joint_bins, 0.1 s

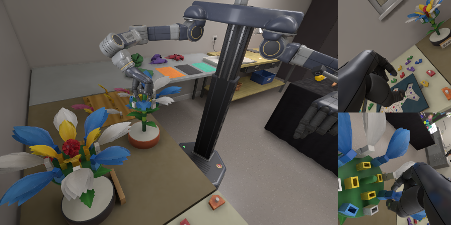R joints 35 84 -85 56 124 -88 -114, 557 -149 269, 23 21 -95, -62 78 3, 9, tips 14 30 124, 16 64 125, 7 44 67, -10 41 59, -22 41 53. L joints 87 82 -77 92 107 -51 -28, 523 379 365, 31 -15 -94, -84 41 -35, 19, tips 15 -23 125, 15 -71 126, 7 -44 75, -10 -40 66, -21 -39 59. Torso joints 681. Base. Camera 1002 255 625, -70 -43 -57, -57 82 9

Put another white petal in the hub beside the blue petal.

129 129 129 133 128 129 133 26 128 128 128 128 128 128 128 126 130 128 126 128 128 128 128 128 128 128 128 128 128 128 50 128 128 128 128 128 128 128 128 128 128 128 128 128 128 128 128 128 128 128
